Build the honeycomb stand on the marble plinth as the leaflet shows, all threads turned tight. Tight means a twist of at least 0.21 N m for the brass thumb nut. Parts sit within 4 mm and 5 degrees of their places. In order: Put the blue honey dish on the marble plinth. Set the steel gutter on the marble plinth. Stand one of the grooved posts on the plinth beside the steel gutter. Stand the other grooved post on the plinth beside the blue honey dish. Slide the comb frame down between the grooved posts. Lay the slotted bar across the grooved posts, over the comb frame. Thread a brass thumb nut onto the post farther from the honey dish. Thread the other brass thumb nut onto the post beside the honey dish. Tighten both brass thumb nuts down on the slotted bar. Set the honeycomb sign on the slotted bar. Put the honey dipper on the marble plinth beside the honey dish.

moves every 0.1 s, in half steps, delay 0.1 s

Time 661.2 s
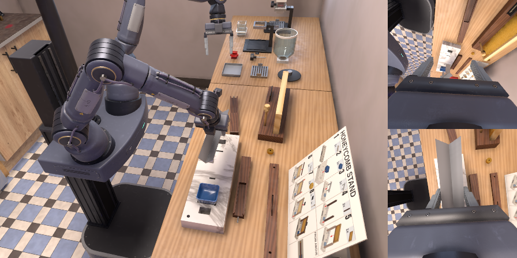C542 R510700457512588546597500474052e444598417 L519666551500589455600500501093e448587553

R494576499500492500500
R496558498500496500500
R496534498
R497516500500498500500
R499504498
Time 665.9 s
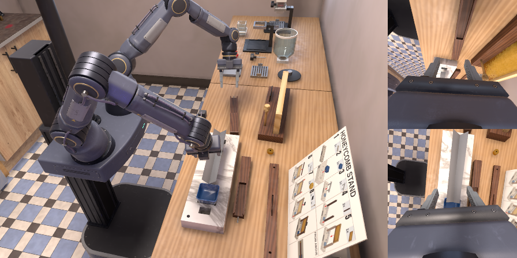C542 R501698431510588546599489499070e436597404 L531712550497588453600501494060e476608554

R458446402497470484500 L523592499
R459446404496470485500 L519574497499502498500
R459446404496470485500 L512548498
R459446401497470484500 L507530499
R459448404497470484500 L503510500
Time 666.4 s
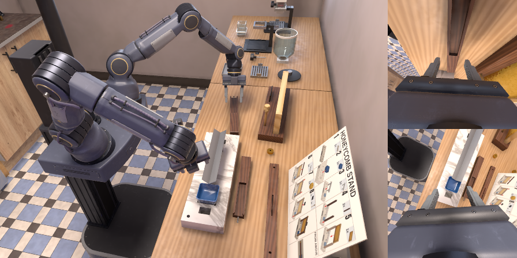C542 R491684406511588546594475525070e420592396 L536732550496587452600500492060e487625556

R458446402496470485500
R459446404496470485500
R460448405496470485500
R464454416497474487500
R471462433498480488500
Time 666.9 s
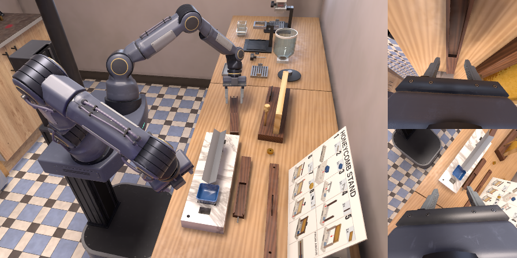C542 R481671382511588546580465549070e411591392 L536733550496587452600500492060e487626556

R480474454499486493500
R488486473499490496500 L498500501
R493494488
hold
hold
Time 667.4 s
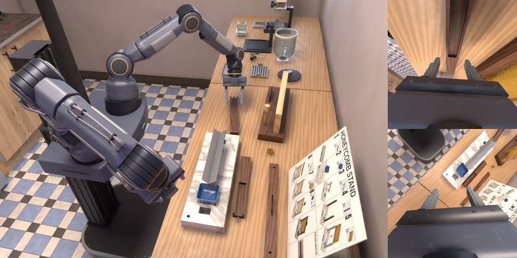C542 R477666373511588546573461557070e410592390 L536733550496588452600500492060e487626556

L497498500
R498498501
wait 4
R497500503
hold
hold
hold
L498508494
L498520488
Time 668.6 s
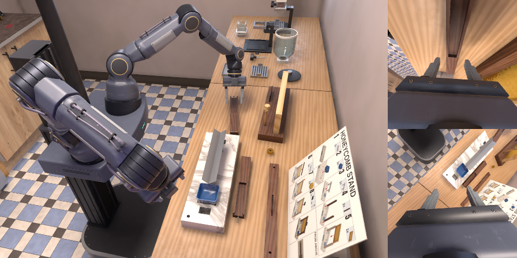C542 R477666373511588546573461557070e410592390 L536733550496588452600500492060e487626556

L498536478500502500500
L498544476
L497544474
L498538478
L497528484
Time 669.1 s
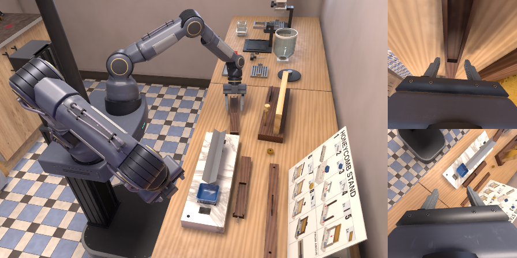C542 R477666373511588546573461557070e410592390 L536743544496587452600500491060e490633554

L498516491
L496508495
hold
hold
L500498500499500498471
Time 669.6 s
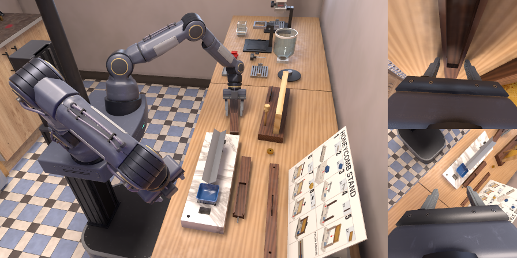C542 R477666373511588546573461557070e410592390 L536746542496588452600500491060e491634554

hold
L498498501500500500500
hold
hold
hold
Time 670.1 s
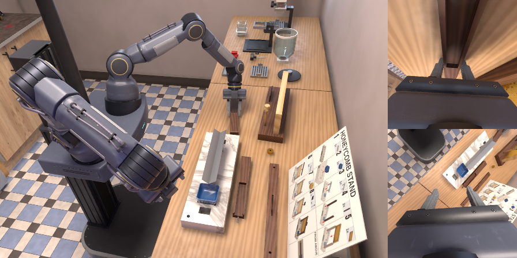C542 R477666373511588546573461557070e410592390 L536746542496587452600500491040e491634554

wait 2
L497490500
L497480500
L500464500
L500452500
L499440498503500500500e488458479
L495438494507500499500e484450472
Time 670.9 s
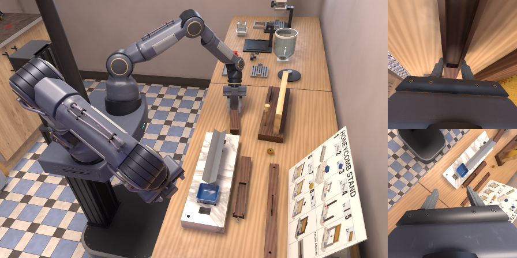C542 R477666373511588546573461557070e410592390 L536740542496587452600500491040e489630554

L494436487517502496500
L492438484526502497500
L489438481533502496500
L488436476536504496500
L488436476537504495500
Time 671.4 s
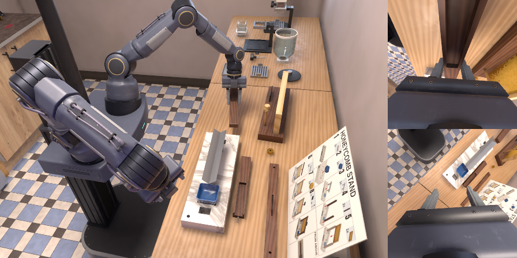C542 R477666373511588546573461557070e410592390 L534723538498596471599499490040e481610538

L490436475539504494500
L488436476539502494500
R498498501 L488436476537502495500
L488434476537502495500
L490436475539504494500
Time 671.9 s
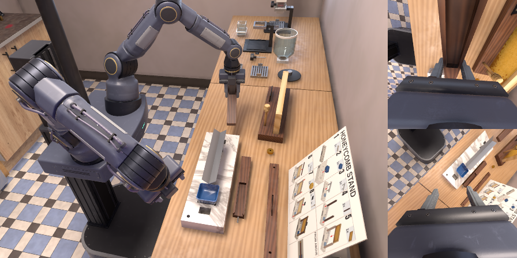C542 R477666373511588546573461557070e410592390 L532707532503600504599498487040e468599516

L487442472539504494500
L485454466539502494500
L483466457539502494500
L479478450540504495500
L479486447539504496500
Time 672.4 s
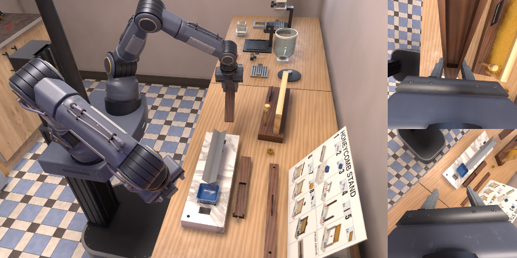C542 R477666373511588546573461557070e410592390 L529696524509593535599497484040e458599497

L478490443537502495500
L477494441537502495500
L475494442539502494500
L476492440539504494500
L476492440537504495500
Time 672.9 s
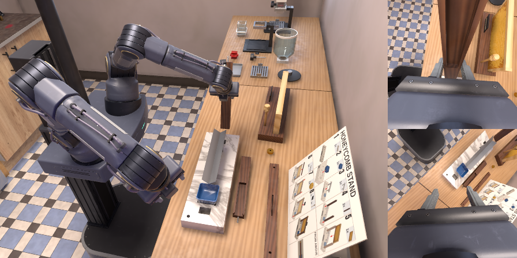C542 R477666373511588546573461557070e410592390 L523693507514573567598499480040e444615469

L478494443535502495500
L478500445533502496500
L483510454526502497500
L486520462516502497500
L491524474509500498500
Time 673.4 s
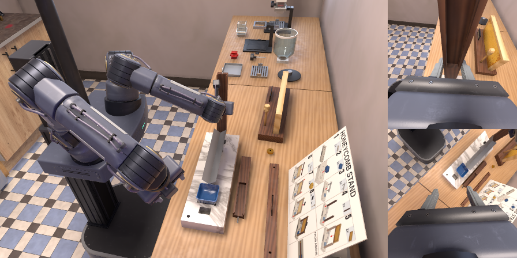C542 R477666373511588546573461557070e410592390 L518693494518552583598501478040e438628459

L493524482
L495520491
L496510495
L497504500
hold
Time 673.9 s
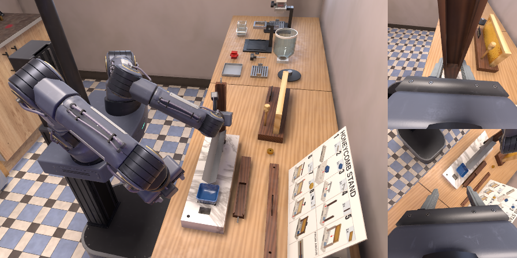C542 R477666373511588546573461557070e410592390 L517698489519549585598501478040e438634457

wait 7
L500498503
hold
hold
hold
L497500503502500499500
L497502503
L497506503
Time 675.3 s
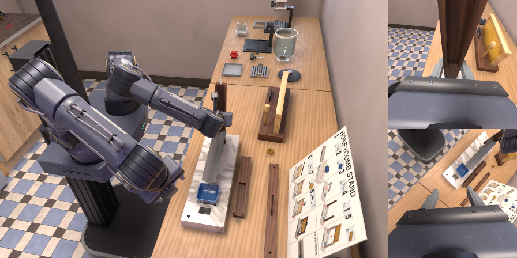C542 R477666373511588546573461557070e410592390 L517699489519549585598500478040e438635456

L500508503
L500510503
L498512501
L498512501
L498512501
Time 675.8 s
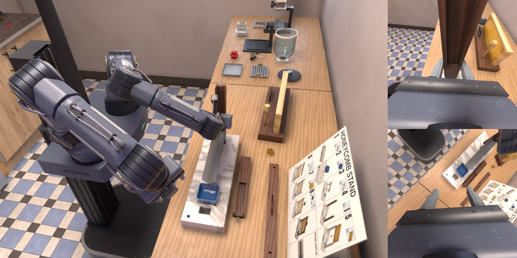C542 R477666373511588546573461557070e410592390 L517701489519548585598500478040e438637456

L498516501
L497518503
L498520504
L498520504
L500520503
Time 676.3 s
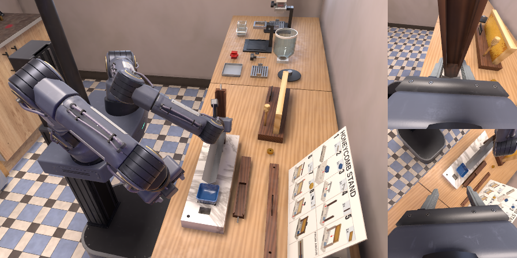C542 R477666373511588546573461557070e410592390 L517706489519549585598500478040e439639456

L500518503
L498516501
L497512503
L497510503
L498506504
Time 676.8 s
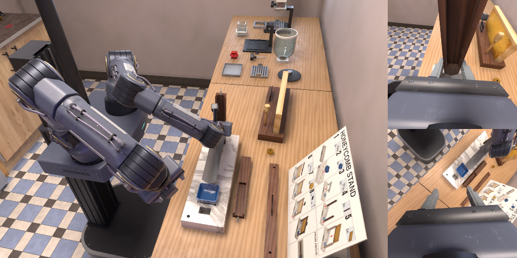C542 R477666373511588546573461557070e410592390 L517711489519548585598500478040e440642455

hold
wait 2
L500502503500500500518
L500500503
hold
hold
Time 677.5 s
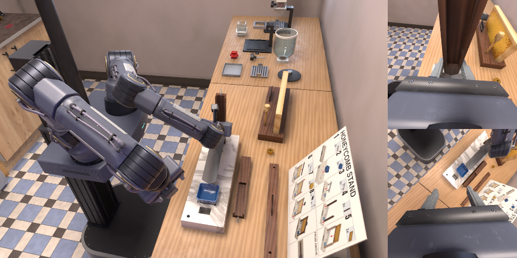C542 R477666373511588546573461557070e410592390 L517711489519548585598500478044e440643455

L497498503
hold
hold
hold
hold
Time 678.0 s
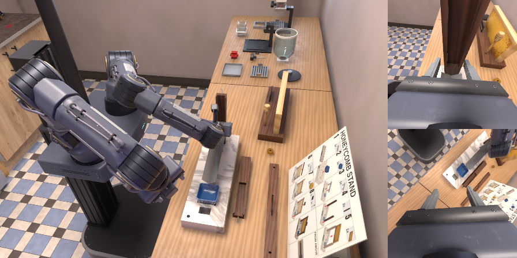C542 R477666373511588546573461557070e410592390 L517711489519548585598500478058e440643455

hold
hold
hold
Le520480512
Le536460525
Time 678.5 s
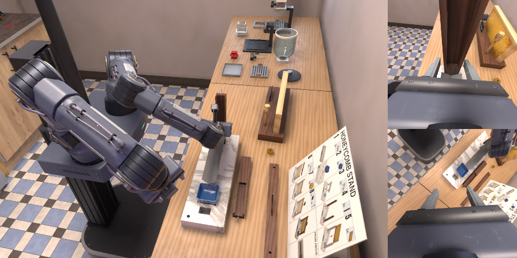C542 R477666373511588546573461557070e410592390 L517711489519548585598500478058e440643455

Le545452533
Le545462533
Le549464537
Le548470538
Le549474540
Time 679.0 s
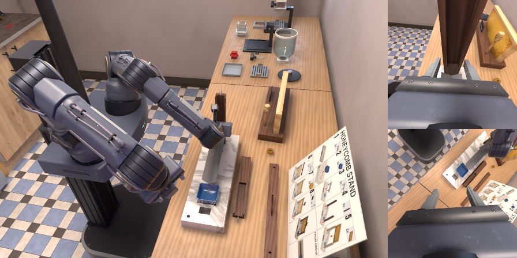C542 R477666373511588546573461557070e410592390 L517711489519548585598500478058e450632463

Le550480542
R500498503500500500482 Le549484543
R502502506499496498500 L497496497
R507508512498490494500 L495490488e510498509
R514518520497482490500 L492482475
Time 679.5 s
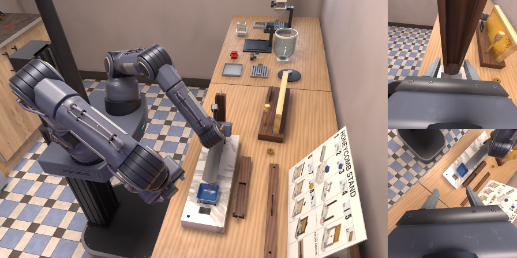C542 R477666373511588546572461557060e410592390 L517711489519548585598500478058e461627472

R522526526497476487500 L490478466
R530530533497470484500 L485472466500504503500
R535534536496466483500 L479462471502512506500
R535536536495466481500 L469454484503520510500
R534536537495466481500 L465450495504524515500
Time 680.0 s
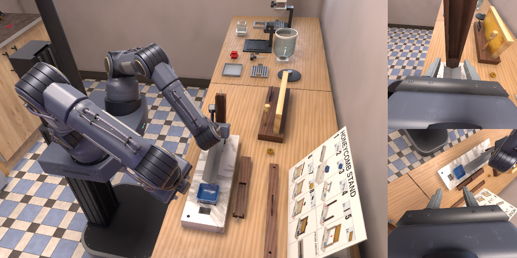C542 R485674380511588546549455574052e415595389 L513703480523548585596503473058e456622471

R535536539495464481500 L461446504506528516500
R536538537496464480500 L460444508507532518500
R535536536496464480500 L456446510507534518500
R534536537495464481500 L456446510505534519500
R535536539495464481500 L456446510505534519500
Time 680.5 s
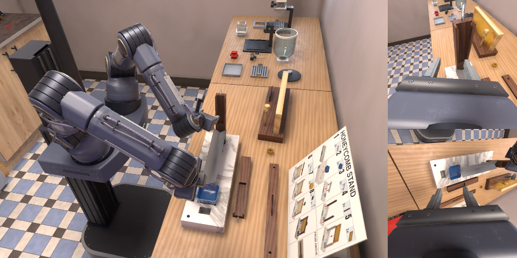C542 R494684389511588546516452587052e422599386 L503690481538548579584519448058e444604479

R536538537495464481500 L458444512507534518500
R535536536496466480500 L458446509507534518500e468442558
R535536536496466480500 L455444509508534519500
R535536536496464480500e533534486 L456444510507534520500
R536536537495464481500 L456446510507534518500
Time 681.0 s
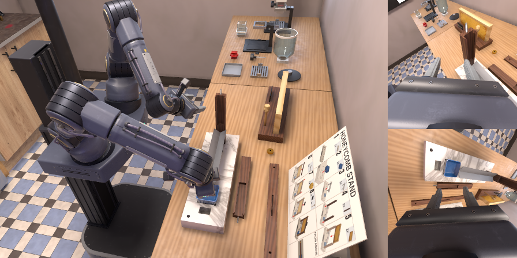C542 R503693397511588546483456588052e428605385 L494678483551551569562533429058e436592491

R534538537495466481500 L455446509507532518500
R535536539495466481500 L455446509507532518500
R535536536496464480500 L456448510505534519500
R535536536496464483500 L458450512505534519500
R535538536495466481500 L467456520508534519500
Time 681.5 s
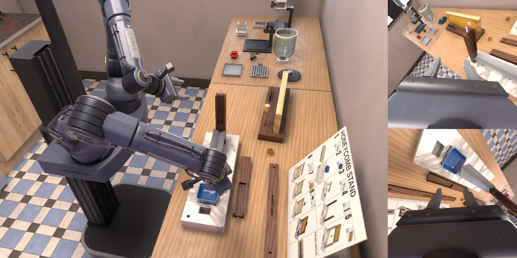C542 R512703406511588547449465578052e437613383 L483664484561557554531545417058e428581511

R536536537496464480500 L479468531508532519500
R535536536496464480500 L492482546507532518500
R535536536495466481500 L503490557507534518500
R534538537495466481500 L510496565507534518500
R534538537496464480500 L512500568505534519500
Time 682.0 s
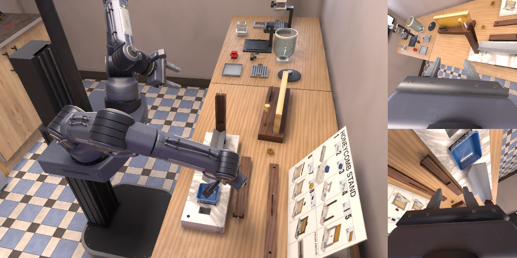C542 R521713415511588547422478559052e447623384 L479657493565565539497553415058e425578535

R535536536496464480500 L513502565505534519500
R534536534495466481500 L512502565507534518500
R531538531496470483500 L514502567507534518500
R526544528496472485500 L512502568508534519500
R519544520498480488500 L512500568508534519500
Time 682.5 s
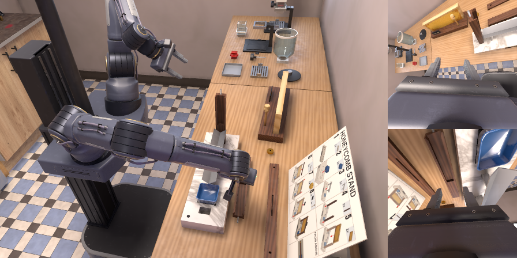C542 R531723423510588547406494532052e456635387 L482657510563574523463554425058e420583564

R512540514499488493500 L511502566507534518500
R504530505499494496500 L511502566507534518500
R500520503 L511500566507534518500
R500508500 L514500564507534518500
L517502564508536519500
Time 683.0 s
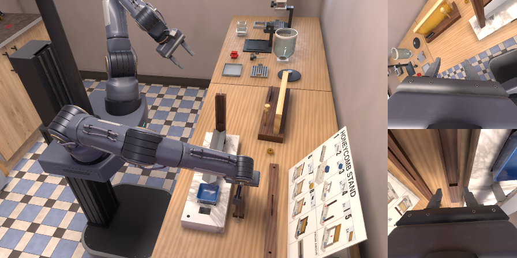C542 R534732427510588547402500521052e460643389 L486658527555583509434550443058e409594584

L529506557507534518500
L544510549507530515500
R497500500 L561514545506522511500
L576516544504516507500
L585518543502508506500e551454439
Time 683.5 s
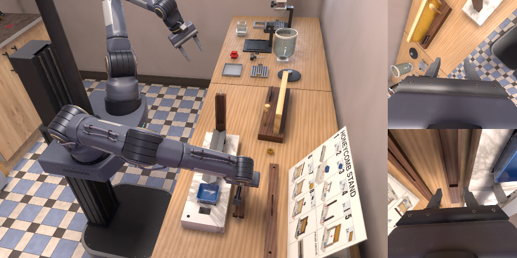C542 R534733427511588547402500522052e460643389 L496660541543590500415541466058e407596586

L591520544501504502500e560440406
L584518542e559430365
L572510536e563436335
L553506526
L534500516
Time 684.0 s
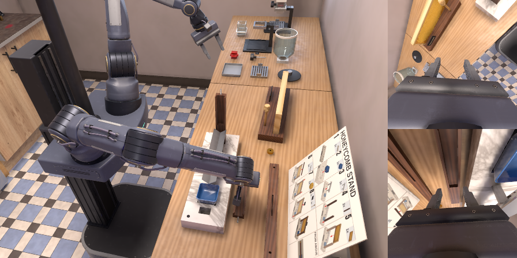C542 R534733427511588547402500522052e460643389 L519666553541591499413539470058e424580553

L513504510502500499500
hold
L499500498
hold
hold
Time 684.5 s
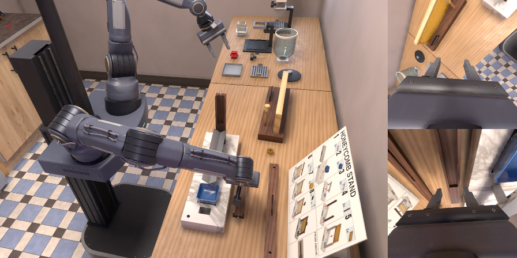C542 R534733427511588547402500522052e460643389 L522666554541591500413539470058e427579550

hold
hold
hold
L496498498
L495498497
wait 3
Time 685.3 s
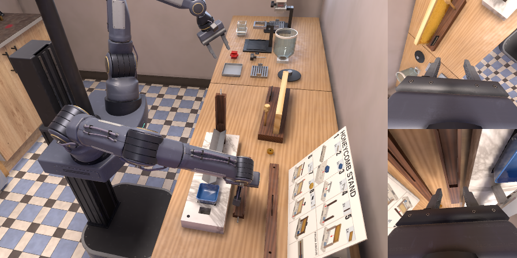C542 R534733427510588547402500522052e460643389 L522666554541591500413539470058e427579550

R499508506
R502520514
R502534524
R503540529502500499500
R502540527
R502536522
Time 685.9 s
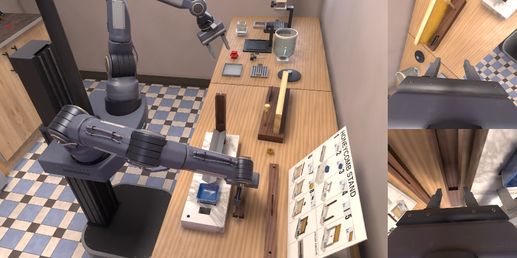C542 R535741431511587547402500522052e463649392 L522666554541591500413539470058e427579550

R502526514
R501518510
R499508506
hold
hold
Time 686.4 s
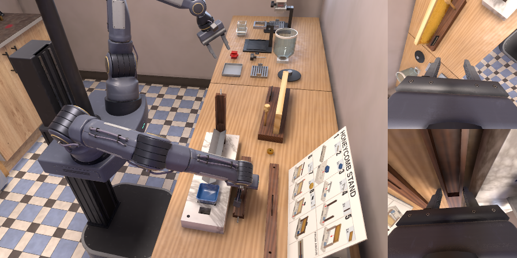C542 R535746435511587547402500522052e464652394 L522666554541591500413539470058e427579550

R497498500500500500480
hold
hold
hold
hold
hold
